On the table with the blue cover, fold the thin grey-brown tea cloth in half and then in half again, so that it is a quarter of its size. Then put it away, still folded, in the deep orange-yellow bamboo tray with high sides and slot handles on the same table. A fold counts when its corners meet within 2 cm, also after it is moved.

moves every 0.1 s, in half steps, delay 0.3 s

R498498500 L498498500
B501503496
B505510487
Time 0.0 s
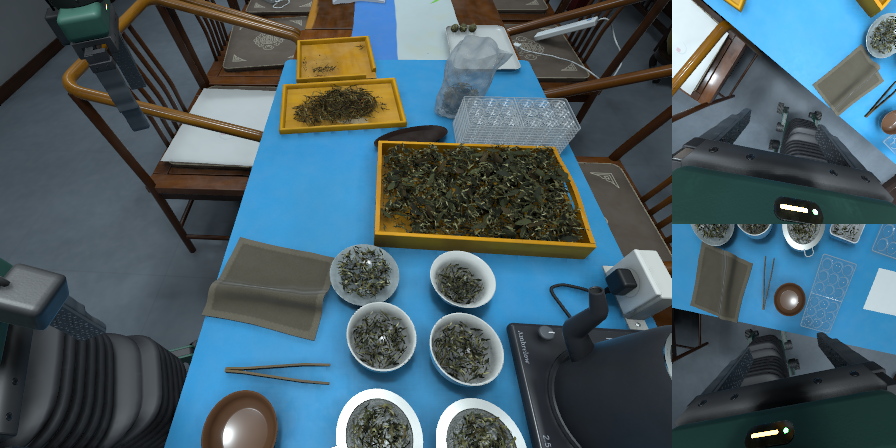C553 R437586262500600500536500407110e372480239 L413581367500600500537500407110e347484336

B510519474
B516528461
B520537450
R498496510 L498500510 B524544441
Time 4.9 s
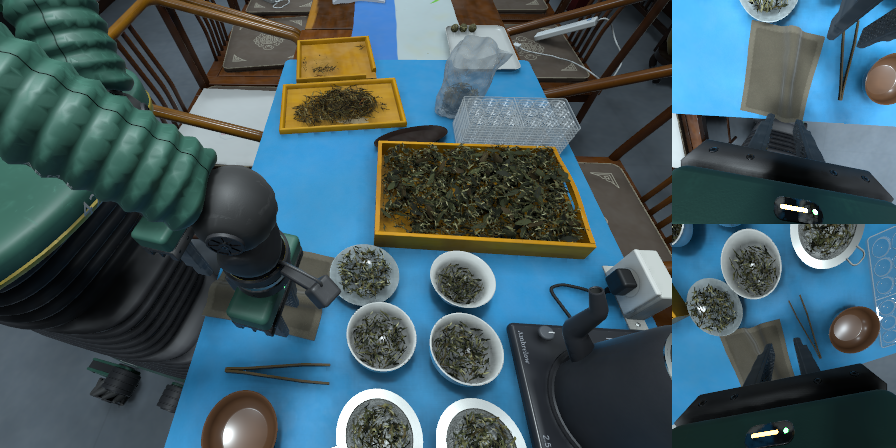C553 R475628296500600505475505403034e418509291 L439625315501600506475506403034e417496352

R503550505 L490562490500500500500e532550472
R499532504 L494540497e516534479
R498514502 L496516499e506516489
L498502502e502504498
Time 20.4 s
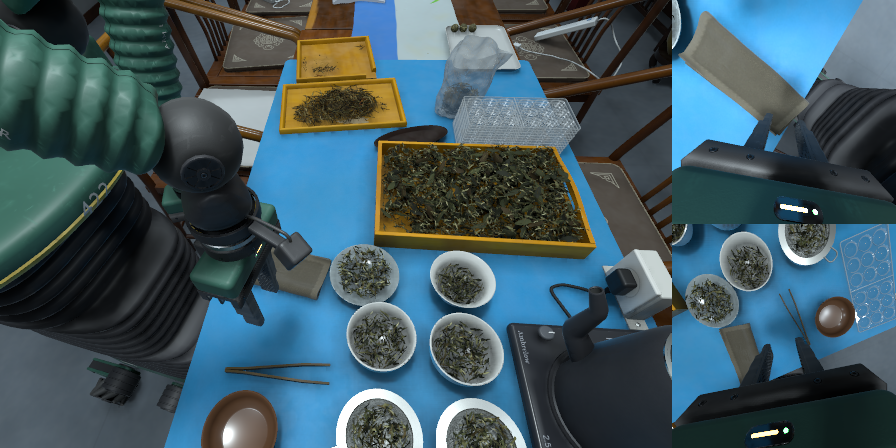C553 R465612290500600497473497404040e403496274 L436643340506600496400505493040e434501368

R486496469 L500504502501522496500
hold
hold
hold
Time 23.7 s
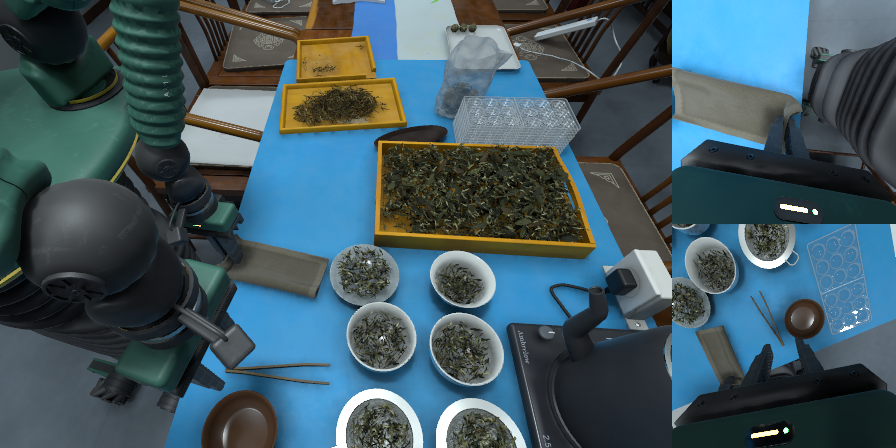C553 R458611275500600499473499404040e397494269 L438652338512599496404513526008e441510364

L522452494502498513500e474462519
L531446490503498515500e504482564
L543442490504500519500e527504591
L553448490504502523500e538526587
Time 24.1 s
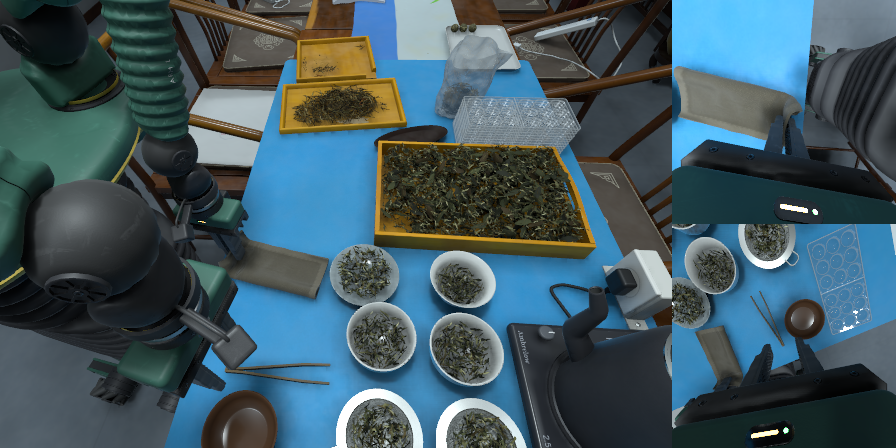C553 R458611275500600499473499404040e397494269 L441646337506600499404506526007e435504364

L562458485504500523500e541540563
L569474483504500521500e546556535
L573486481506500522500e548568513
L575504482506500522500e550580495
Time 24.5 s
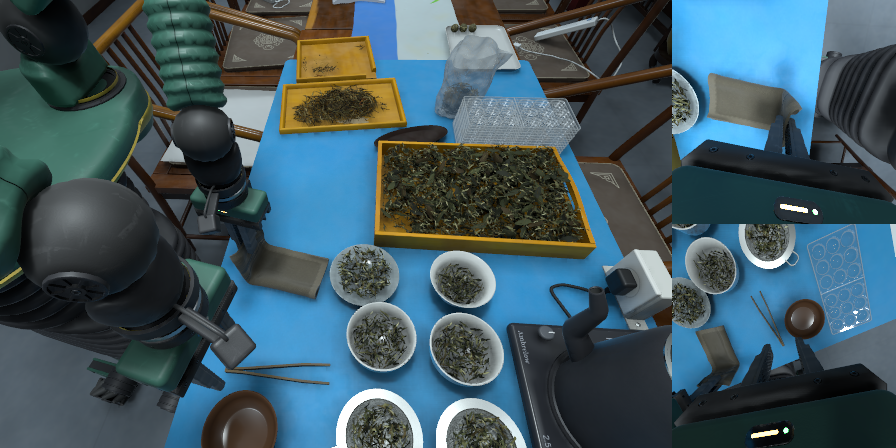C553 R458611276500600499473499404040e397494269 L452636334492600502404492526007e442507380

R498498500 L572518483504500519500e548590481
L562530485505500517500
L549536489505500515500
L532536494504500511500
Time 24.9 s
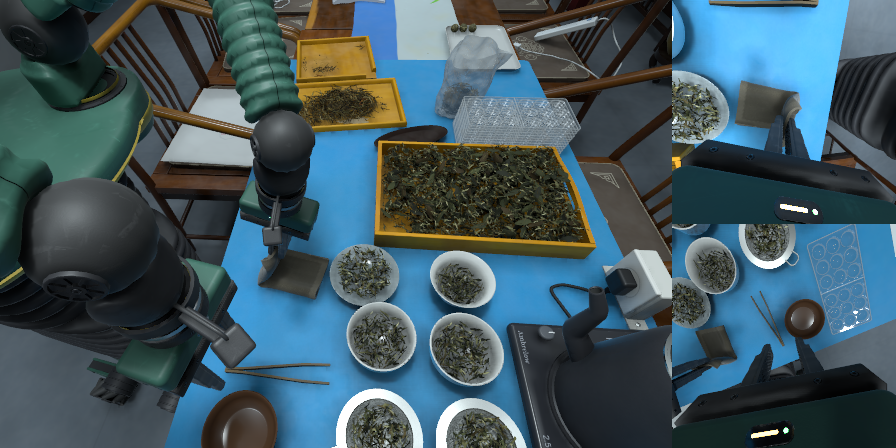C553 R458611275500600499473499404040e397494269 L468636330476597506406476525007e452523380

L519530498502500509500
L508518500
hold
hold
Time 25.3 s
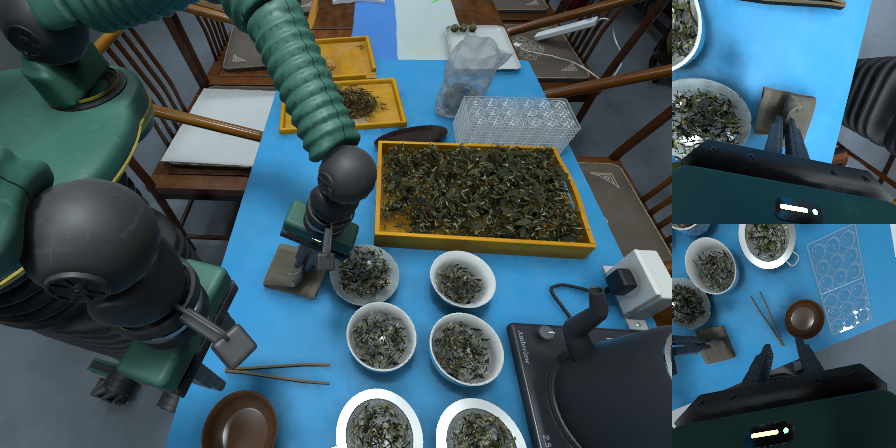C553 R458611275500600499473499404040e397493269 L476643328467594509409465524007e457538374

hold
hold
L506496499
L513496496
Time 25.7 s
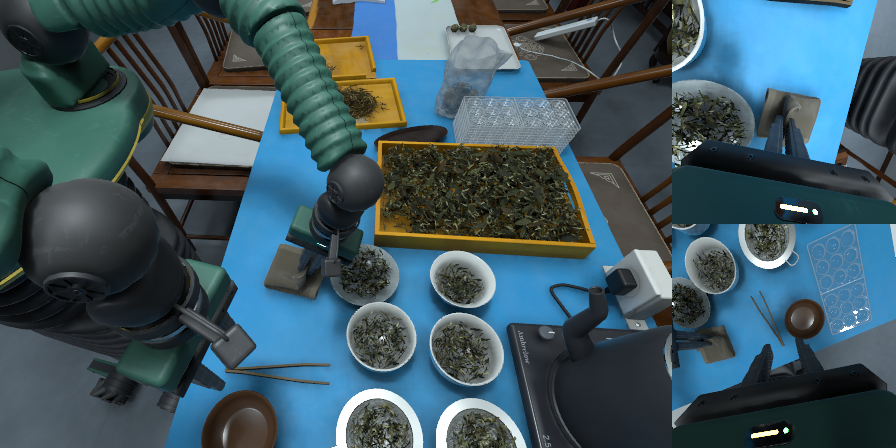C553 R458611275500600499473499404040e397493269 L476644328466594509409465524007e457539374

L511498498
L504498499500500500519
L498490500
L500482500500500500518
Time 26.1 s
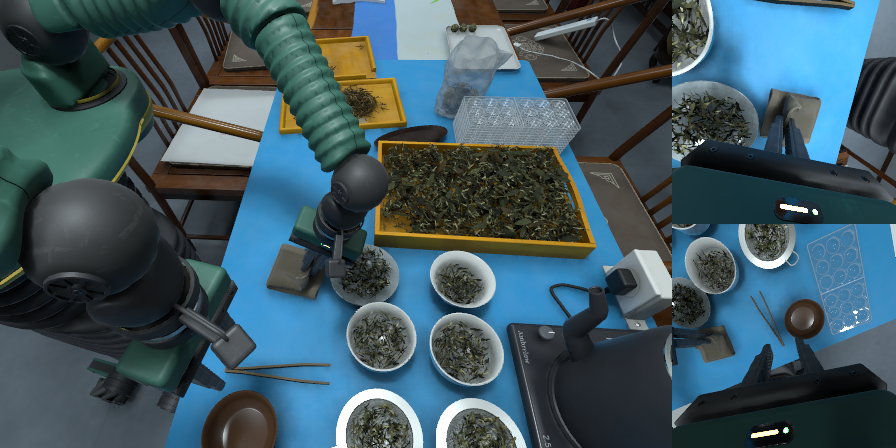C553 R458611275500600499473499404040e397493269 L478644327467594509409466524007e457540373

L515470497
L527460495500500498518
L517460495498500491500
L494470499496500481500
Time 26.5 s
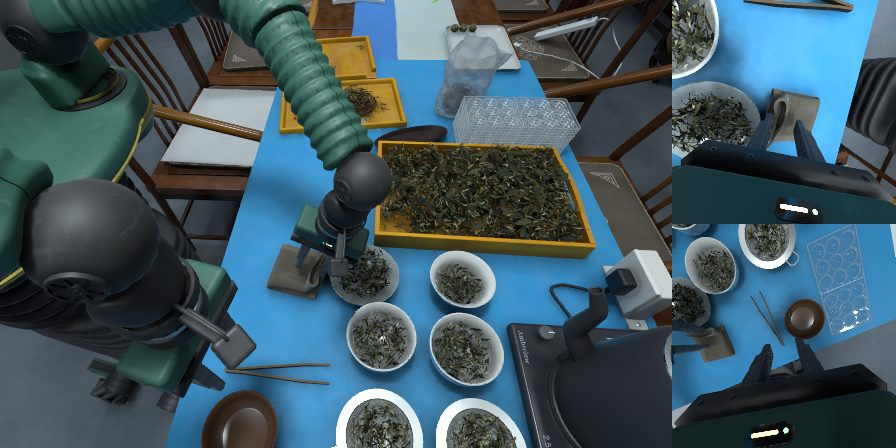C553 R458611275500600499473499404040e397493269 L480641327467594509409465524036e457539372

L468478508492500468500
L449486513489500459500
L438494515488500455500
L438504515490500455500e439404488
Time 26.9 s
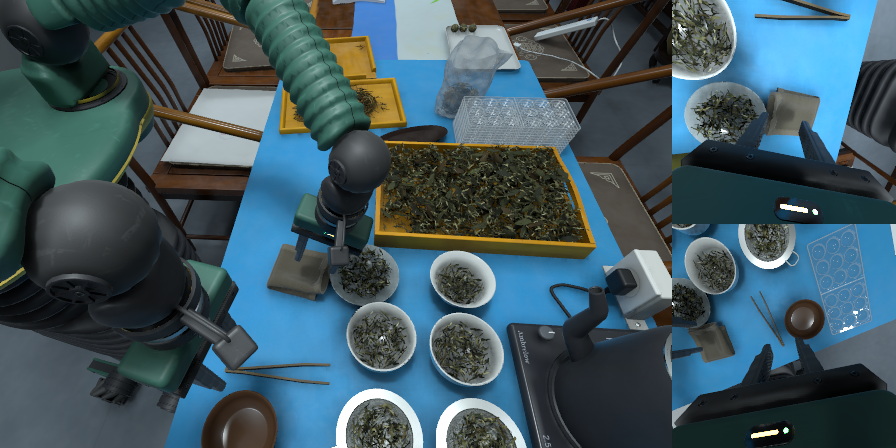C553 R458611275500600499473499404040e397493269 L480635326479598506406479525054e454527376

L445514512489500459500
L453520509491500464500
L468520506493500472500e444468410
L478516500493500482500e463490430
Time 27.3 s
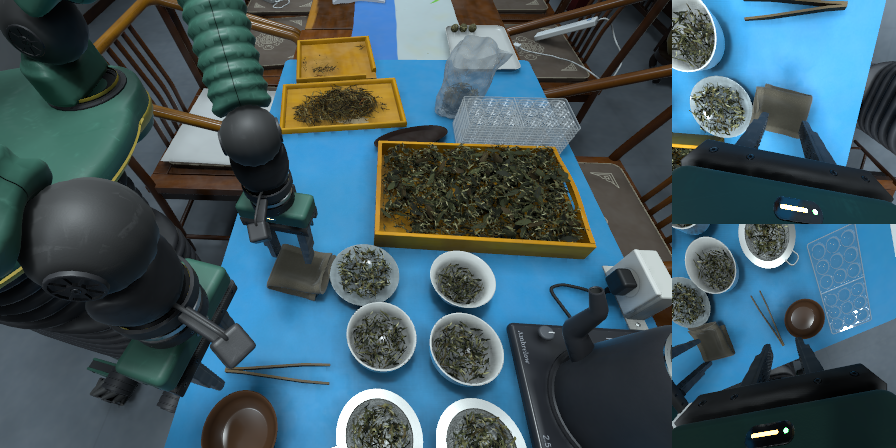C553 R458611275500600499473499404040e397493269 L469636330512599498404512526054e441506374

L488512500496500491500e483500462
hold
hold
hold
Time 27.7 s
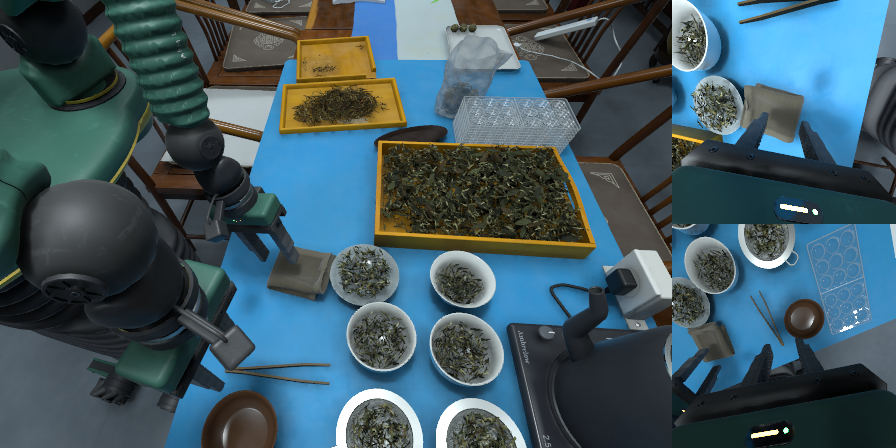C553 R458611275500600499473499404040e397494269 L464640330526596493407527525054e431502360

hold
L489508502503500507500
L483520503503500515500
L479528502504500519500
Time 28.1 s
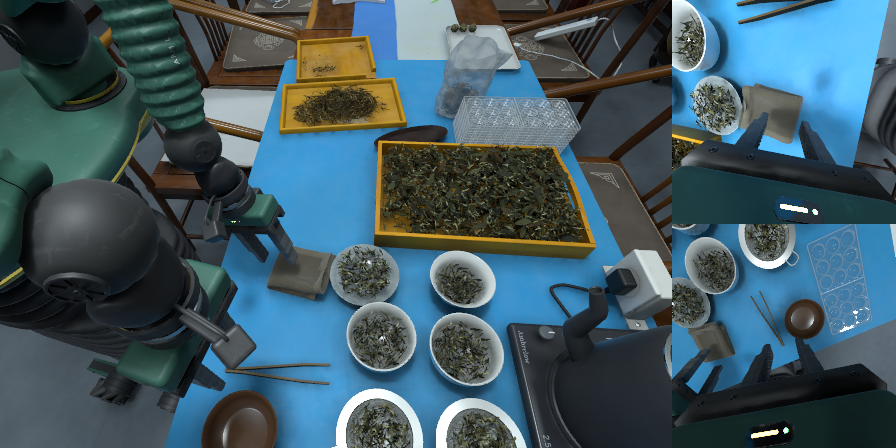C553 R458611275500600499473499404040e397494269 L464641330526596493407527525054e431502360

L480530506505500517500
L485528505502500511500
L491522502
L496512501
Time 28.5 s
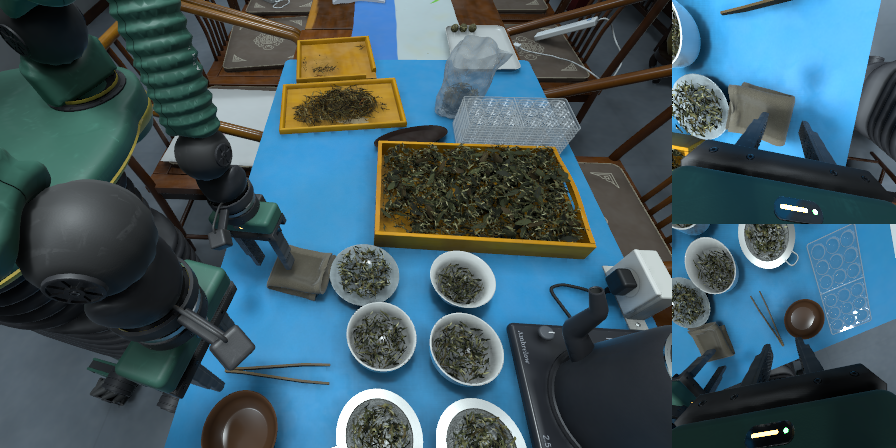C553 R458611275500600499473499404040e397494269 L460646331515599496405515526054e436506361

hold
L493500503
L489498504
L485498503
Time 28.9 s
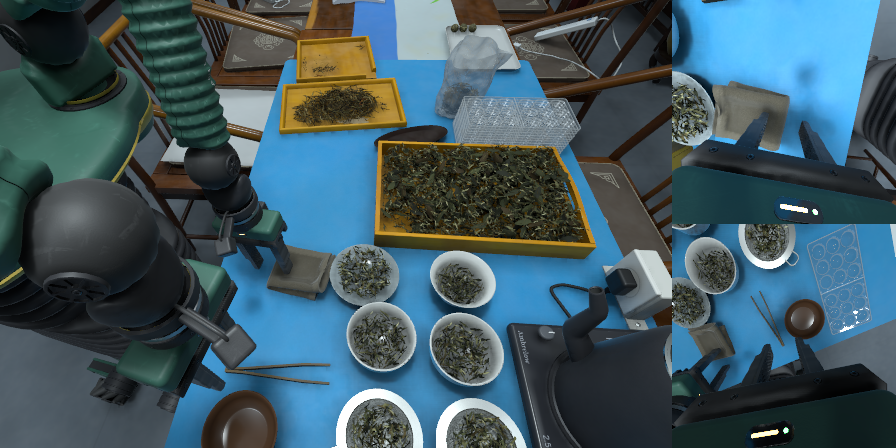C553 R458611275500600499473499404040e397494269 L459650331513599496404514526054e438509359

L485498503
hold
L496496501
L500484502498500498500
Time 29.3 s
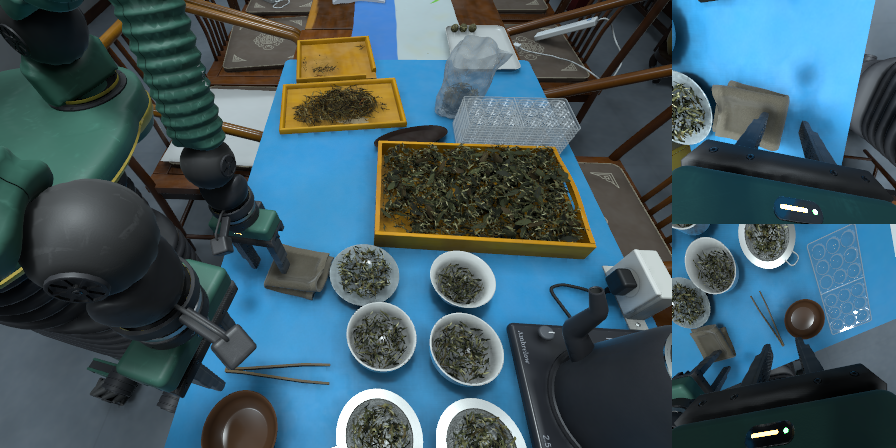C553 R458611275500600499473499404040e397494269 L457650332513599496404514526054e436508357

L502474500497500493500
L513470498496500487500e472478486
L523474494497500483500e483486495
L528482493497500485500
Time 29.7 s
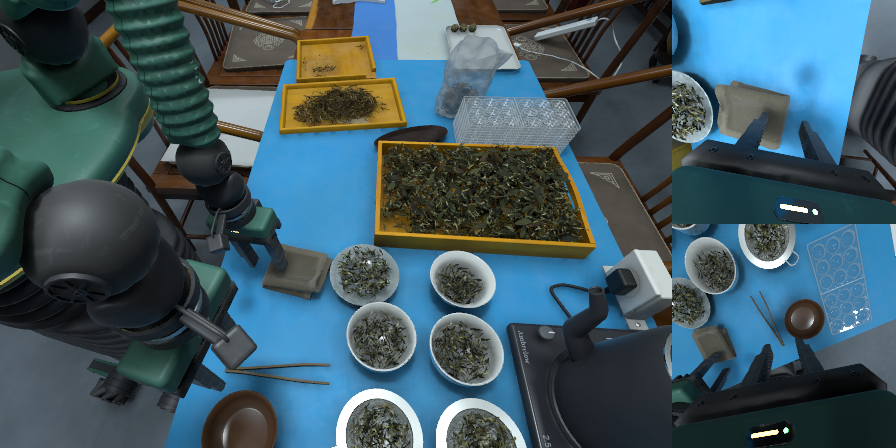C553 R458611275500600499473499404040e397494269 L458647332516599495405516525054e433505356

L525492495498500489500
L517496497
L506498501498500498500
hold
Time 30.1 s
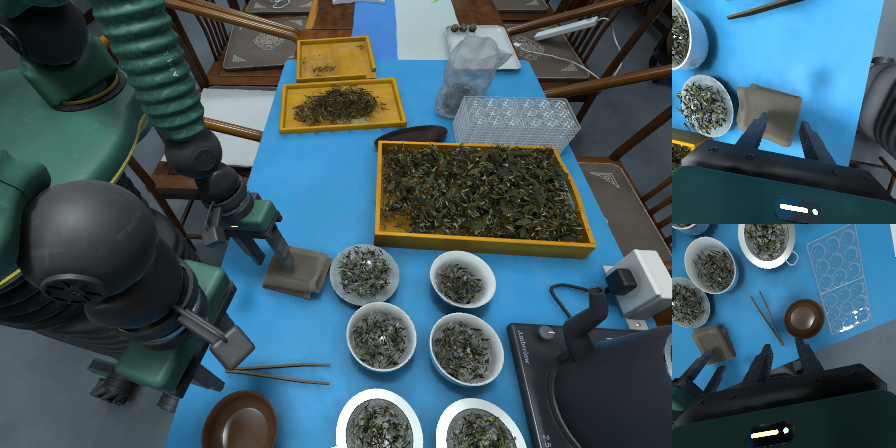C553 R458611275500600499473499404040e397494269 L463643330525597493407526525054e431504357

hold
hold
L491506502
L485516501
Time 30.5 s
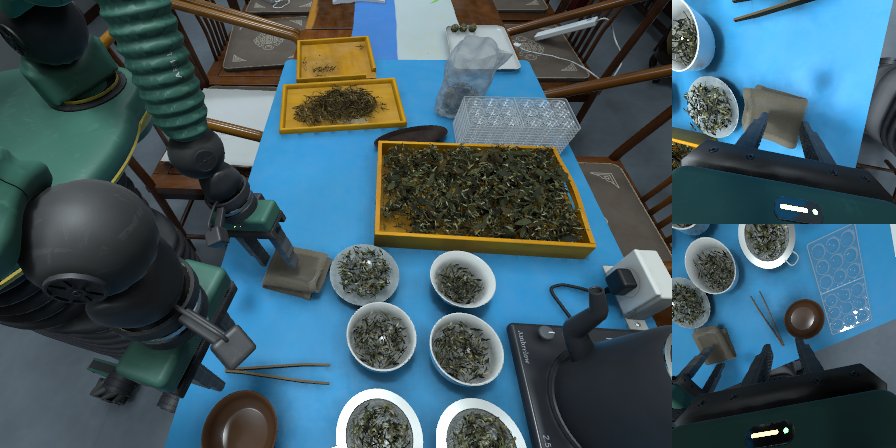C553 R458611275500600499473499404040e397494269 L464643330526596492407527525054e432504358

L489524502
L496528501
L498526500
L500520500500500500485
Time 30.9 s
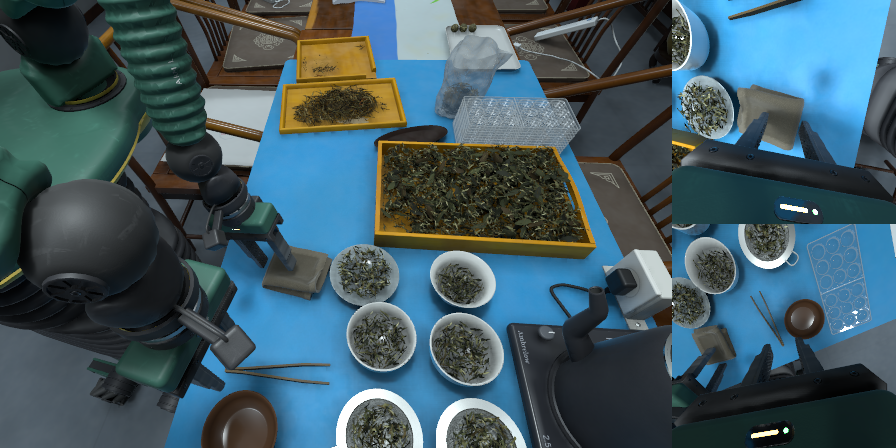C553 R458611275500600499473499404040e397494269 L462647330526596493407527525054e436507359

L506508499
L512508500502502500479
L511510506504500509500e480502457
L515504499504500511500e484500466
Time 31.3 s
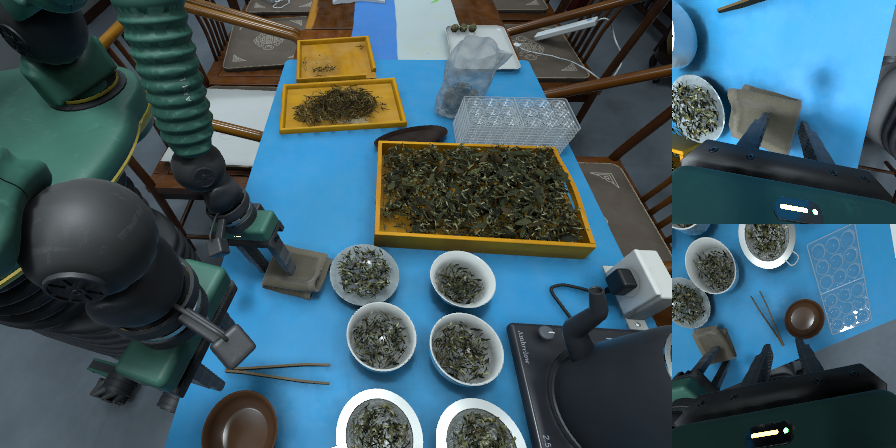C553 R458611275500600499473499404040e397494269 L462650330526596493407526525039e439510358

L517500497504500513496e534518545
L516496499506500522500e571536605
L510496502508500534496e572552612
L504496501507500540500
